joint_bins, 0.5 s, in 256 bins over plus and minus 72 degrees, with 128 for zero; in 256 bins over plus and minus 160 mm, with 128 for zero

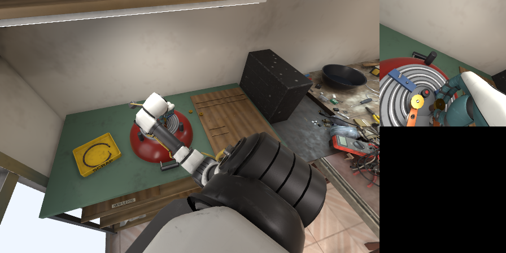R joints 14 14 99 -16 -90 52, 470 -388 142, 1 1 -100, 56 -83 -1, 17, tips 15 31 124, 24 63 126, 6 62 124, -10 42 56, -22 41 51. Torso joints 455. Base. Head -51 51. Camera 39 -63 732, 40 -49 -78, -78 -63 0

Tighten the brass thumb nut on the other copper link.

152 119 90 107 96 195 6 128 128 128 128 128 128 128 128 128 128 128 128 128 128 128 128 128 128 128 128 128
